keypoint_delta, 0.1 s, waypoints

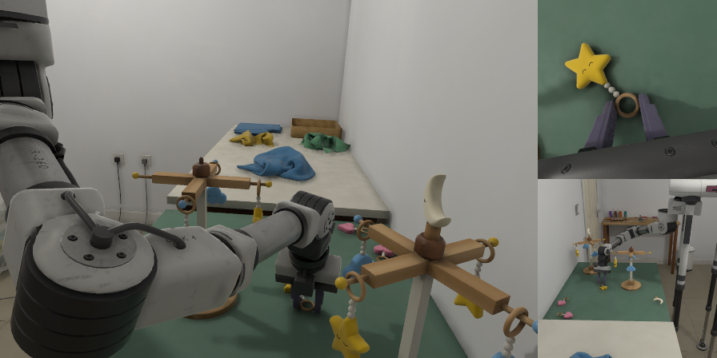R 96 440 603, 9 95 29, 96 -1 -27, 31. Base. Camera 456, 1 30 95, 100 -5 0

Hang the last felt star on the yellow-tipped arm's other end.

R503475509530501491471501508 B500499500
